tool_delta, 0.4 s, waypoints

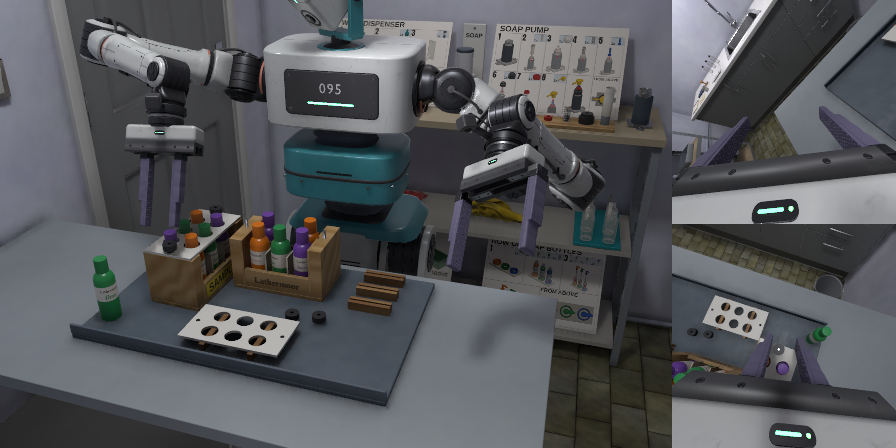R -323 512 1051, -7 87 -48, -99 1 16, 42. L 216 487 862, -26 57 -78, -61 53 59, 128. Base. Camera 1541, -1 45 89, 100 2 0

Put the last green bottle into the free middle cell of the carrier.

R536595536487502523500 L500500500 B500500500
